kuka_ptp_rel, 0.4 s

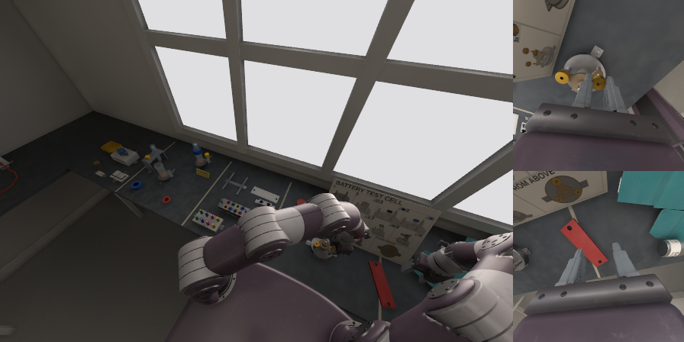R joints 37 47 29 75 0 30 149, 413 -451 134, -1 1 -100, -11 -99 -1, 50. L joints -47 63 22 59 0 36 157, 399 -169 98, 0 0 -100, -94 -34 0, 24. Torso joints 903. Base. Camera 14 29 916, 60 28 -75, 42 -91 0

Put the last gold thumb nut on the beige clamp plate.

L: PTP_REL {A1 -0.01, A2 1.38, A3 0.05, A4 -0.83, A5 -0.01, A6 -0.61, A7 0.02}
L: GRIP(14.1)
